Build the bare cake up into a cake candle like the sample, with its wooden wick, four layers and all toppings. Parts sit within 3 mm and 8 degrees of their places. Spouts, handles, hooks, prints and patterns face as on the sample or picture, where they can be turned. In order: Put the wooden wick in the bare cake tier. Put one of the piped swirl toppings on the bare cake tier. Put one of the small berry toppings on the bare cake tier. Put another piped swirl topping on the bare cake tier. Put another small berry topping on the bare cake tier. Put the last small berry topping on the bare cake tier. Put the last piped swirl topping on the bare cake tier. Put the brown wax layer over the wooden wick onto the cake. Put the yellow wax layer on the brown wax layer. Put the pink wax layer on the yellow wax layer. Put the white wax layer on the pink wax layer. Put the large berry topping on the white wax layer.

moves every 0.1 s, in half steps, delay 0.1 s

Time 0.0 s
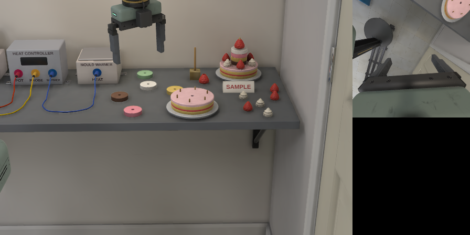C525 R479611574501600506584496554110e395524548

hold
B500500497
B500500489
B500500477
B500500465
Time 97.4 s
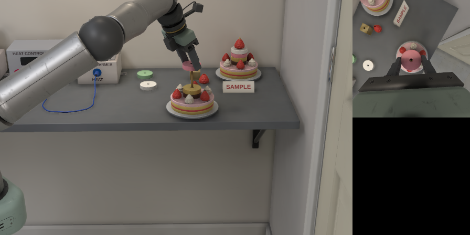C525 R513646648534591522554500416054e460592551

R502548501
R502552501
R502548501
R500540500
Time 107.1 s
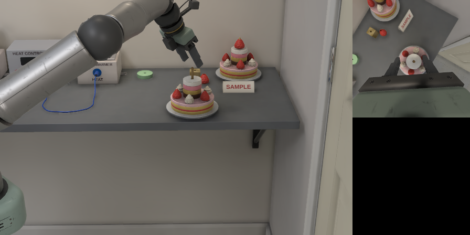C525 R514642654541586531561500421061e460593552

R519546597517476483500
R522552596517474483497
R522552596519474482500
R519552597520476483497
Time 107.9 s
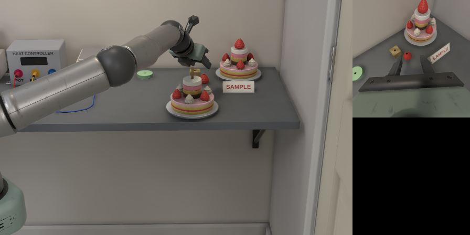C525 R523662695541563566585500448049e464621574

R506516527
R502504507504498498497
hold
R500502500500500500497
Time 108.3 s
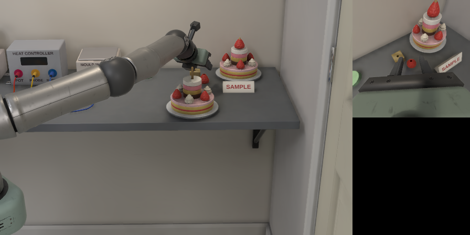C525 R524665700539559571588500452043e463625577

hold
R500500500
hold
hold
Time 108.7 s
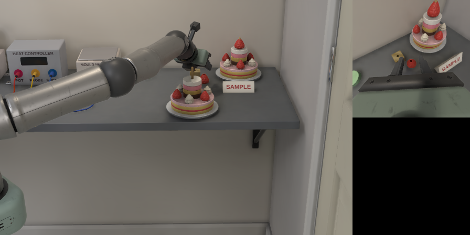C525 R524665700539559571588500452040e463625577

R502520507496498502500
R504540511492498503500
R502550513490498505500
R504546511493498505500
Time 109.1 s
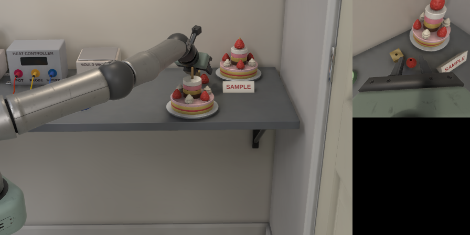C525 R524672702537563568588500453040e461630582

R502538510
R500526506497500500500
R502514501
R502508501
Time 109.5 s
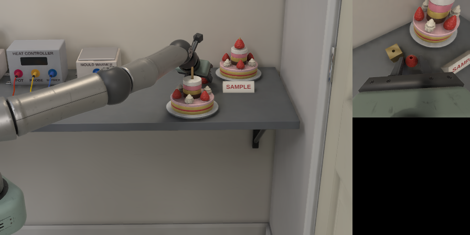C525 R525678704535565567589500454040e459634586

hold
hold
R500500500500500500497
R500500500500500500496
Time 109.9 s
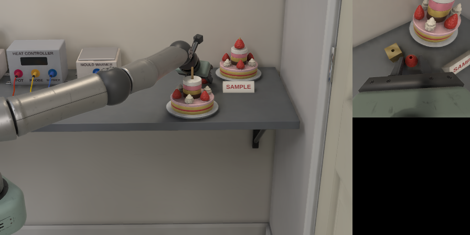C525 R525678704536565567589499454037e459635586

hold
R500500500500500500497
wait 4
R497474492500502500496
R495446482500504500509
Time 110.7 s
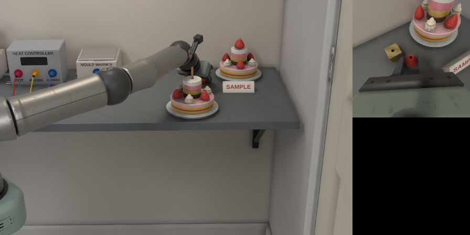C525 R524676703536565567588499453034e460633585

R488428463502510501500
R481426446502514501500e524420428
R478428428500518500500e518414420
R475440419499518502500
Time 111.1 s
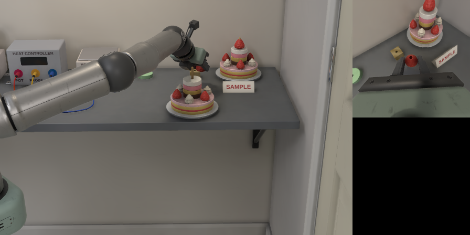C525 R521660692543564563583500444035e464616570

R473446415499518502500
R475446414499520502500
R473444415500520500500
R473444415500520500500
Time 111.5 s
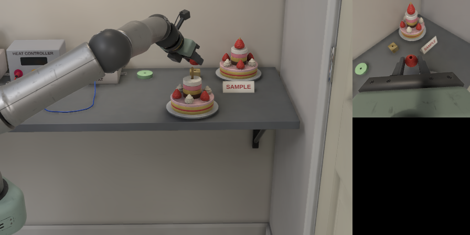C525 R515648673552564556574500433035e462597554

R473444415499520502500e473432437
R473444415499520502500e469436438
R475450414500520500500e461436439
R473464418500520500500e458442447
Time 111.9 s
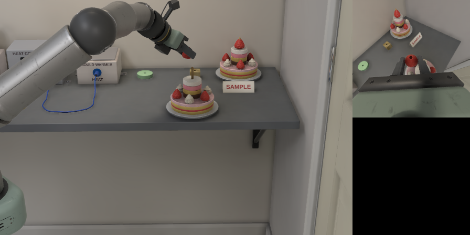C525 R509637654560564548563500422035e454582539

R480502437499518502500e472466468
R488534463499514502500e492490488
R495532485500508500500
R498512496
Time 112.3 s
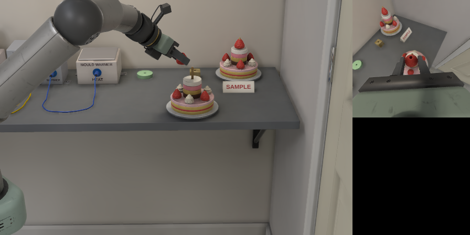C525 R506640644564565541554500416035e451577535

R500504500
hold
hold
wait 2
R519500512
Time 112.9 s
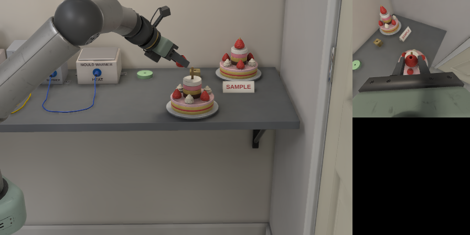C525 R506641644564565541554500416035e451578535

R537502522
R537508522
R526510515
R516518509500500500500
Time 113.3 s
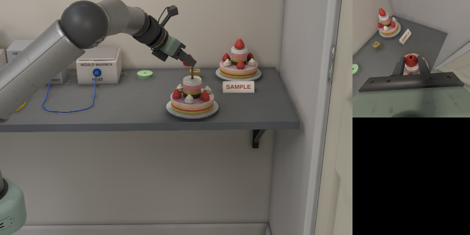C525 R512642648564565541554500416035e454582539

R505524504
R499532502
R499542502e514522505
R500540500
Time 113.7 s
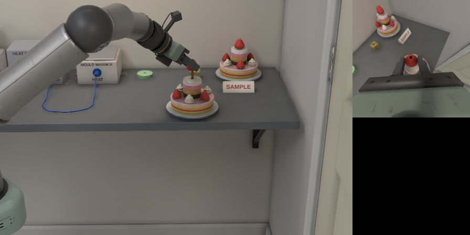C525 R514648649564565541554500416035e457585541

R500528500
R500514500
hold
hold
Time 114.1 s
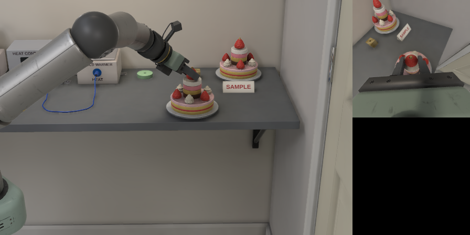C525 R514653649564565541554500416035e458587541

R500502500499500502510
R500502500499500502506
hold
hold
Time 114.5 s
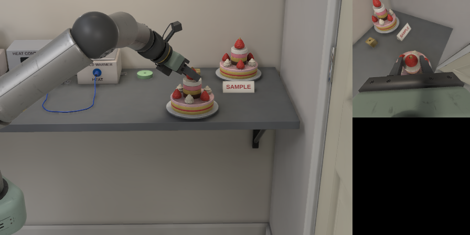C525 R514653649564565541554500416041e458587541

R498488499
R495468496
R489458479499500502500
R477462450495498509500
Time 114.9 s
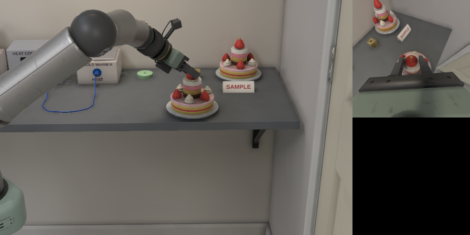C525 R513649648564566541554500416041e456583539

R467468428491498513500e472462435
R462474416490498515500e470468428
R460480415490496515519e465470424
R460480412490496515500e465474424
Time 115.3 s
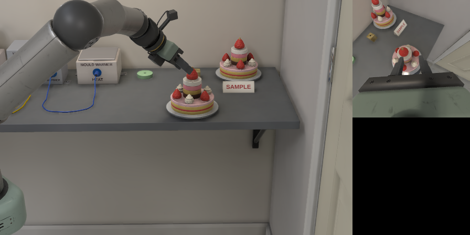C525 R506642632557574537555500417044e448576524

R464482420490496515500e469482433
R469486433491496513500e474490442
R479490455494498510500
R490496475
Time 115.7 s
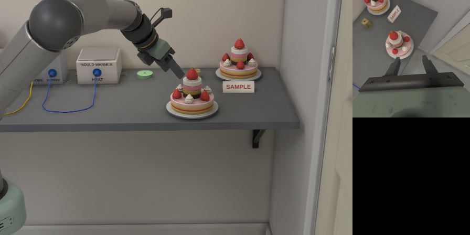C525 R498638616548581534558500419060e442573511

hold
hold
R500500500
hold
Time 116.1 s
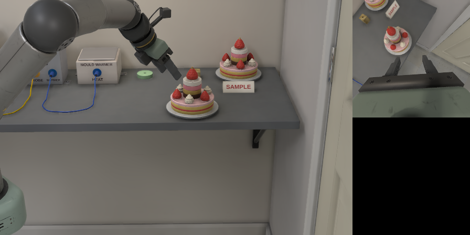C525 R497638614547582533558500419060e442573511

hold
hold
hold
hold
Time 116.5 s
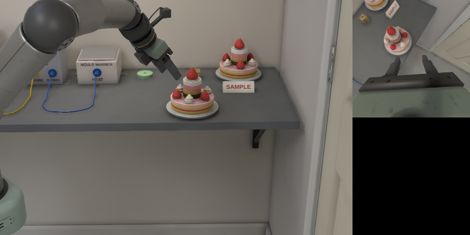C525 R497638614547582533558500418060e442572511

hold
hold
hold
hold
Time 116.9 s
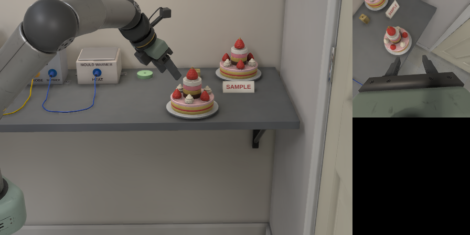C525 R497638614547582533558500418060e442572511

done
